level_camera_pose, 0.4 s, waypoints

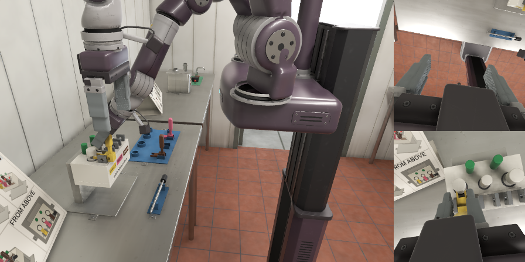R -283 375 701, -59 80 7, 12 0 99, 25. L -158 197 478, 0 100 1, 12 -1 99, 94. Base. Camera 624, 1 44 90, 100 -2 0
R429594425441580507512500599025 L460549370500600501512499599094 B500500500

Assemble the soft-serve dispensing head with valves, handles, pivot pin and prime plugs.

R425594426440580507512500599000 L460549370500600500512500599094
